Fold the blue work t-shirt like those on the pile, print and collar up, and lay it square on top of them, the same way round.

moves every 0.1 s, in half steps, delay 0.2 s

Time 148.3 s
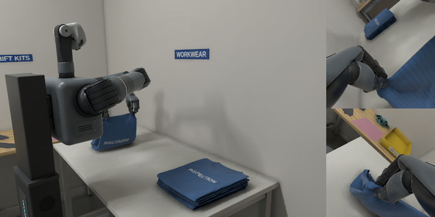C512 R406592652500600500435500576001t515535624i524552625m506552627r487548621e470526563 L446592685500600500437500578000t516462625i524447626m506447625r487452621e367544649

R502458500e500458500 L502458500e502458500
R500462500e500460500 L502462500e502460500
R498472498e498468502 L498472500e500464500
R498484498e498482500 L498484498e500480500
R500496500 Le498494500
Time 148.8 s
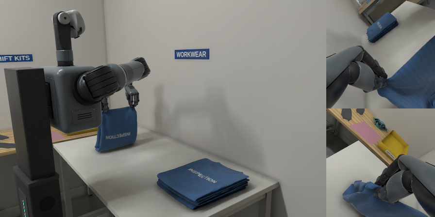C512 R406581652500600500435500576001t515535624i524552625m506552627r487548621e470515563 L446581685500600500438500578000t516461624i524447626m506447625r487452621e367533649

hold
hold
hold
R500496498 L500498500
hold
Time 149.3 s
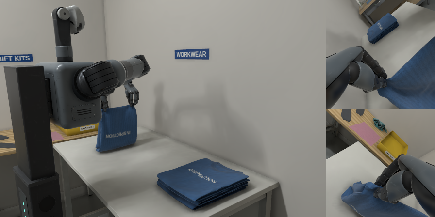C512 R406581652500600500435500576001t515535624i524552625m506552627r487548621e470515563 L446580685500600500438500578000t516461624i524447626m506447625r487452621e367533649

hold
hold
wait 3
R500470498 L502470498
R502442498 L501444496502500498500
R505428495 L503428494
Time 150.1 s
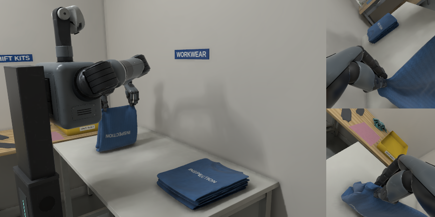C512 R406580652500600500435500576001t515535624i524552625m506552627r487548621e470513563 L446580685499600499438500578000t516461624i524447626m506447625r487452621e367532649

R505430489 L507430491500500500500
R511432488 L511430490
R514432488 L513434490
R518434485498498500500 L514434488500498500500
R522432481498496500500 L518432485500496500500
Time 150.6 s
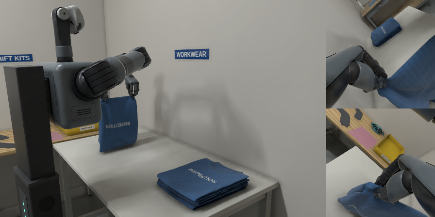C512 R408562650500600500435500576001t515535624i524552625m506552627r487548621e473503560 L448562684500600500437500578000t516461624i524447626m506446625r487452621e368526650

R528432470500494500500 L523432479500492500500e508468499
R537432461500490500500 L529434474500490500500
R548438453500488500500 L532438469500488500500
R552448450498488500500 L536448467498488500500
R556460450498486500500 L538458468500486498500
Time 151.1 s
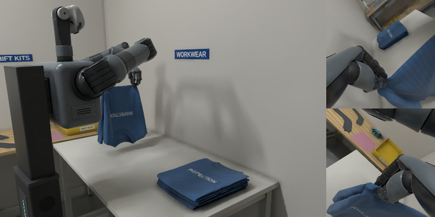C512 R415544643500600501430500572001t515535624i524552625m506552627r487548621e482495552 L454544679500600500432500574000t516461624i524447626m506446626r487452621e370519650

R556472450498484500500 L538470468500484498500
R559478447498482498500 L536478469498482500500
R563480445496480499500 L536480467498480500500
R568482440496478499500 L537482464500478498500
R574484437496476499500 L539484462500476498500
